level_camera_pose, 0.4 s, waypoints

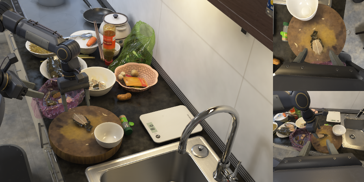R -296 820 1021, 62 62 49, 62 -1 -78, 54. L -173 966 1123, 13 96 -23, -91 3 -41, 76. Camera 1079, 4 62 79, 100 -6 0
R426705505562562549562499422054 L457742531513596477409503459076

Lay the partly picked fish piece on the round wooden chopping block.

L454736534511596476401508486010
